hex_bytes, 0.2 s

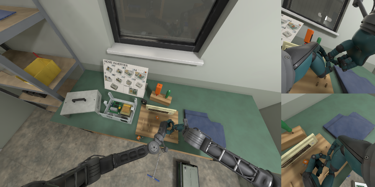R 242 696 148, -54 80 28, 84 46 28, 0, tips 18 36 106, 19 54 108, 7 44 66, -10 41 59. L 241 703 156, 88 40 26, 11 36 -93, 0, tips 19 -37 106, 20 -53 107, 7 -45 65, -10 -42 57. Base. Head 11 59. Camera 827, 0 86 52, 100 0 0

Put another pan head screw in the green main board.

800800800800800800FFF800800800800800800800800800800800800800800800800800800EC380282A8077F37AC80080080E82D80080882A800800800800800
